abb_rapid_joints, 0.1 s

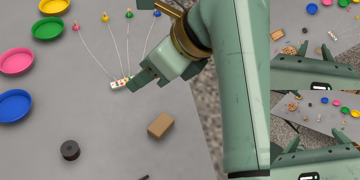R joints 93 38 -61 136 -127 82 -2, 401 -2 289, 31 69 -65, 95 -28 15, 110. L joints 34 80 -7 142 -154 114 12, 435 369 222, 58 14 -80, 5 -99 -14, 46. Torso joints 261. Camera 224 652 623, 40 -48 -78, -82 -57 -7
T_ROB_R: MoveAbsJ [92.7,38.0,-61.3,136.1,-126.8,81.7,-1.8], vmax, fine, tool0;
T_ROB_R: g_MoveTo 110.0;
T_ROB_L: MoveAbsJ [34.3,79.9,-6.6,141.8,-153.7,113.6,12.1], vmax, fine, tool0;
T_ROB_L: g_MoveTo 46.4;
Set_torso [260.8];

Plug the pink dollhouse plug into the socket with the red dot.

T_ROB_R: MoveAbsJ [92.9,38.0,-61.0,136.1,-126.6,81.8,-1.9], vmax, fine, tool0;
T_ROB_L: MoveAbsJ [49.6,75.2,-23.0,140.4,-161.8,121.4,12.8], vmax, fine, tool0;
Set_torso [259.6];
